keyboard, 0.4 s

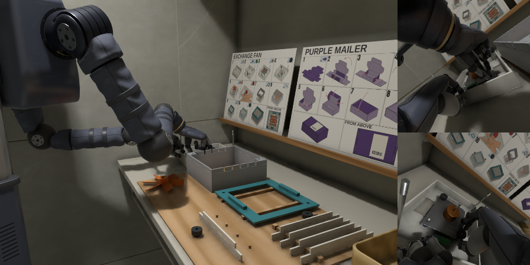R -9 350 1153, 14 99 3, 97 -14 20, 24, tips 12 28 124, 25 64 125, 7 69 126, -9 40 58, -22 40 52. L -91 366 1199, 42 86 28, -69 50 -52, 0, tips 13 -52 119, 16 -62 124, 7 -45 63, -10 -43 56, -22 -42 51. Base. Camera 1189, -1 22 98, 100 3 0

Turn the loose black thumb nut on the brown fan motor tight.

R> f1 s1 q40 x4 thumb 3 -1 0 index -1 -4 0 middle 0 -6 -1 ring -1 0 9 little 1 -1 8
